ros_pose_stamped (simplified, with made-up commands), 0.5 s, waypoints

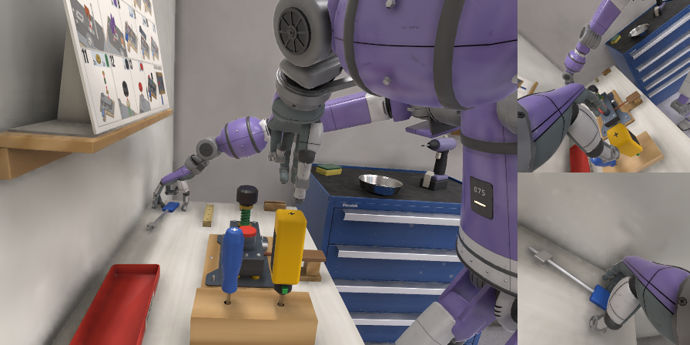R 660 -467 15, 2 0 -100, 98 -21 2, 64, tips 15 11 124, 24 100 125, 6 79 125, -10 40 66. L 429 74 272, 0 0 -100, 8 100 0, 66, tips 15 -6 124, 24 -87 125, 6 -87 125, -10 -40 66. Base. Camera 552 501 403, -16 -95 -26, -99 14 9
right_pose: {position: {x: 0.6597, y: -0.4671, z: 0.0149}, orientation: {x: 0.777, y: 0.630, z: 0.006, w: 0.008}}
right_gripper: {position: 0.0639}
right_thumb: {thumb_x: 0.0148, thumb_y: 0.0109, thumb_z: 0.1242}
right_index: {index_x: 0.0238, index_y: 0.1002, index_z: 0.1250}
right_middle: {middle_x: 0.0059, middle_y: 0.0794, middle_z: 0.1255}
right_ring: {ring_x: -0.0099, ring_y: 0.0400, ring_z: 0.0663}
left_pose: {position: {x: 0.4285, y: 0.0744, z: 0.2724}, orientation: {x: -0.042, y: -0.999, z: 0.001, w: 0.000}}
left_gripper: {position: 0.0662}
left_thumb: {thumb_x: 0.0151, thumb_y: -0.0062, thumb_z: 0.1245}
left_index: {index_x: 0.0236, index_y: -0.0874, index_z: 0.1254}
left_middle: {middle_x: 0.0058, middle_y: -0.0874, middle_z: 0.1250}
left_ring: {ring_x: -0.0099, ring_y: -0.0401, ring_z: 0.0663}
base: {forward: 0.0000, left: 0.0000, turn_left: 0.000}

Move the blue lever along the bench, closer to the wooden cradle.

right_pose: {position: {x: 0.6601, y: -0.4671, z: 0.0130}, orientation: {x: 0.776, y: 0.630, z: 0.007, w: 0.010}}
right_gripper: {position: 0.0549}
right_thumb: {thumb_x: 0.0148, thumb_y: 0.0151, thumb_z: 0.1242}
right_index: {index_x: 0.0238, index_y: 0.1004, index_z: 0.1250}
right_middle: {middle_x: 0.0059, middle_y: 0.0699, middle_z: 0.1256}
right_ring: {ring_x: -0.0099, ring_y: 0.0400, ring_z: 0.0666}
left_pose: {position: {x: 0.4289, y: 0.0742, z: 0.2723}, orientation: {x: -0.042, y: -0.999, z: 0.001, w: 0.001}}
left_gripper: {position: 0.0666}
left_thumb: {thumb_x: 0.0152, thumb_y: -0.0059, thumb_z: 0.1245}
left_index: {index_x: 0.0236, index_y: -0.0877, index_z: 0.1254}
left_middle: {middle_x: 0.0058, middle_y: -0.0876, middle_z: 0.1251}
left_ring: {ring_x: -0.0099, ring_y: -0.0402, ring_z: 0.0666}
